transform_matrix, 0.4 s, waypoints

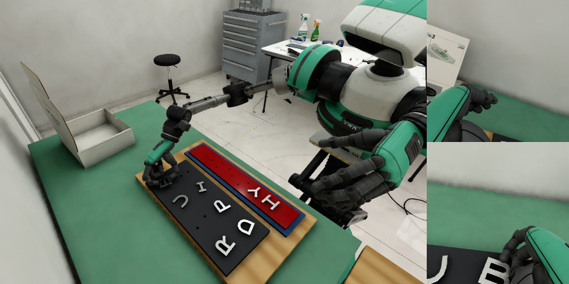R 637 -266 39, 7 45 -89, 99 -15 0, 20, tips 17 22 107, 17 70 108, 6 44 68, -10 40 60, -21 39 54. L 472 92 305, 40 -71 -58, -86 -51 4, 96, tips 15 12 123, 21 -106 124, 4 -106 125, -13 -107 122, -28 -104 102. Camera 786 207 573, -46 -64 -62, -81 59 -1
right matrix: 0.132 0.989 0.072 0.637 0.878 -0.150 0.455 -0.266 0.461 0.004 -0.888 0.039; gripper: 0.020; thumb: 0.017 0.022 0.107; index: 0.017 0.070 0.108; middle: 0.006 0.044 0.068; ring: -0.010 0.040 0.060; little: -0.021 0.039 0.054
left matrix: 0.319 -0.860 0.398 0.472 -0.482 -0.509 -0.713 0.092 0.816 0.035 -0.577 0.305; gripper: 0.096; thumb: 0.015 0.012 0.123; index: 0.021 -0.106 0.124; middle: 0.004 -0.106 0.125; ring: -0.013 -0.107 0.122; little: -0.028 -0.104 0.102

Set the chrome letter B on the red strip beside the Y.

right matrix: 0.131 0.989 0.073 0.610 0.878 -0.150 0.454 -0.248 0.460 0.004 -0.888 0.060; gripper: 0.005; thumb: 0.017 0.026 0.105; index: 0.017 0.065 0.106; middle: 0.006 0.044 0.064; ring: -0.010 0.040 0.059; little: -0.021 0.040 0.052
left matrix: 0.319 -0.860 0.398 0.471 -0.482 -0.509 -0.713 0.093 0.816 0.035 -0.577 0.305
